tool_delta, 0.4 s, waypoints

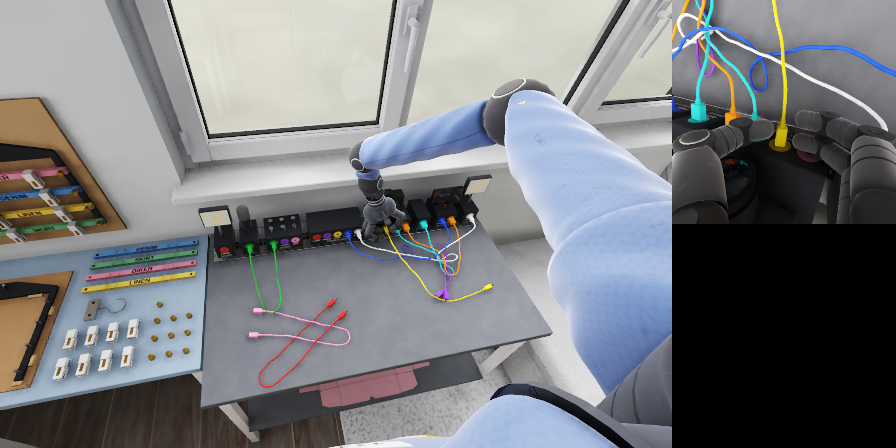R 219 911 767, 34 94 2, -91 34 -25, 23, tips 0 -23 158, 15 22 160, -15 22 160. Base. Head -16 49. Camera 960, 3 75 66, 100 -4 0

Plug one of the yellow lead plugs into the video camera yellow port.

R542492475499502505502t500499500i500500500m500502500 B500500500
